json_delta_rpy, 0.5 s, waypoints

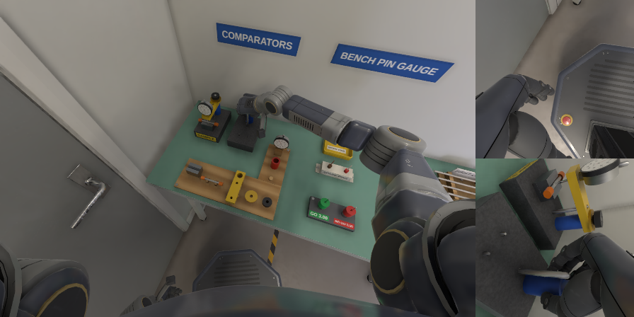R 668 -94 936, 48 -23 -85, 40 92 -2, 22, tips 14 27 124, 21 63 125, 4 66 125, -13 59 122, -28 61 109. L 37 211 596, -38 -56 -74, -59 -47 66, 96, tips 15 12 123, 21 -106 124, 4 -106 125, -13 -107 122, -28 -104 102. Base. Head -4 58. Camera 101 -5 1513, 53 -4 -85, -7 -100 0

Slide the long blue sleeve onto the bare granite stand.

{"right": {"position": {"x": 0.0, "y": 0.1, "z": 0.3}, "rotation": {"roll": 0.0, "pitch": 0.1, "yaw": 0.0}, "grip": 0.35, "thumb": {"thumb_x": 0.3, "thumb_y": -7.1, "thumb_z": 0.4}, "index": {"index_x": 0.1, "index_y": 7.9, "index_z": 0.1}, "middle": {"middle_x": -0.2, "middle_y": 7.3, "middle_z": 0.3}, "ring": {"ring_x": -0.1, "ring_y": 8.4, "ring_z": 0.0}, "little": {"little_x": 0.0, "little_y": 9.5, "little_z": 0.0}}, "left": {"middle": {"middle_x": 0.0, "middle_y": 0.1, "middle_z": 0.0}}, "base": {"forward": -0.1, "left": 0.0, "turn_left": 0.0}, "head": {"pan": 0.0, "tilt": -0.1}}
